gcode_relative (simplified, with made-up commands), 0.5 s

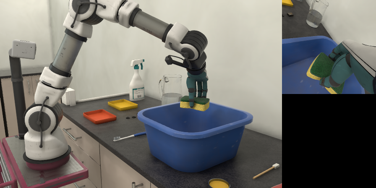R 731 -415 192, 0 -1 -100, 84 54 0, 44, tips 16 12 124, 21 71 126, 4 69 126, -13 66 122. Camera 45 -1088 445, 54 81 -23, 83 -56 -2

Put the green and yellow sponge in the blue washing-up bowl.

G91 G1 X-0.7 Y-6.2 Z-3.2 A0.0 B0.0 C0.0 S28.2
